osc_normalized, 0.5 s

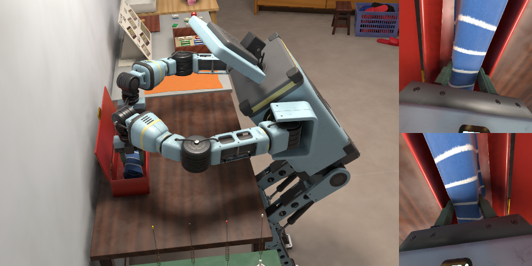R 637 -104 70, 0 0 -100, 100 -1 0, 55. L 637 149 69, -1 0 -100, -100 0 1, 54. Base. Camera 448 1494 1154, -4 -81 -59, -99 9 -5

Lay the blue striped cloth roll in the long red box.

[0.140, -0.006, -0.228, -0.006, -0.005, 0.002, -0.19, 0.142, -0.001, -0.232, 0.009, -0.007, 0.003, -0.21, 0.000, 0.000, 0.000]
